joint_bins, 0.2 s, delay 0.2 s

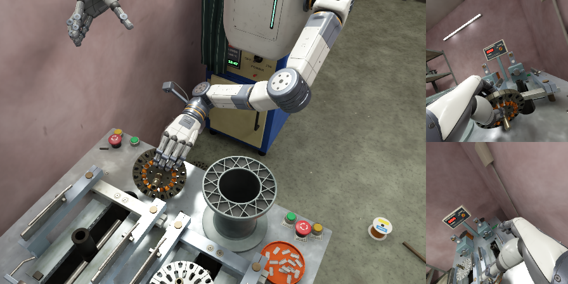R joints -30 77 49 141 -126 52 -59, 437 -227 386, 61 69 -39, 74 -67 -5, 96, tips 15 -12 123, 21 106 124, 4 106 125, -13 107 122, -28 104 102. L joints 66 3 -118 88 -12 -95 136, 502 -58 95, 70 -13 -71, -71 -27 -65, 20, tips 15 -29 124, 19 -65 125, 4 -64 125, -12 -62 121, -27 -63 109. Torso joints 629. Camera 945 331 843, -58 -31 -76, -49 87 2

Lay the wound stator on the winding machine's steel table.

128 128 128 128 127 128 128 255 128 128 128 128 128 128 128 128 128 128 128 128 128 128 128 112 124 129 115 103 123 125 13 128 128 128 128 128 128 128 128 128 128 128 128 128 128 128 128
